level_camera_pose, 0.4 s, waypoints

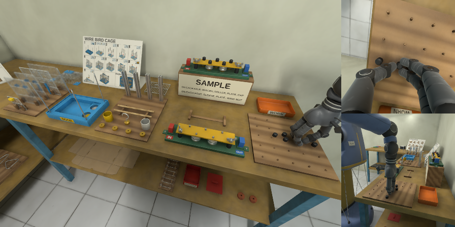R 555 520 412, 0 100 0, -100 0 10, 6, tips 0 -15 177, 15 14 178, -15 12 178. Camera 544, 0 67 75, 100 1 0
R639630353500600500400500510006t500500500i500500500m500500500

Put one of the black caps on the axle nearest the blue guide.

R635616353500600501401499510000t500505499i500495499m500497499
